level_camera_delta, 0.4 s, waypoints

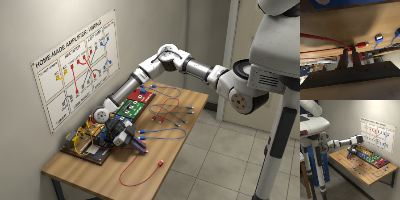R -57 941 938, 72 66 -20, 27 -1 96, 14. Base. Camera 959, -2 59 81, 100 3 0

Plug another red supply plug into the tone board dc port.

R500494500500499502486
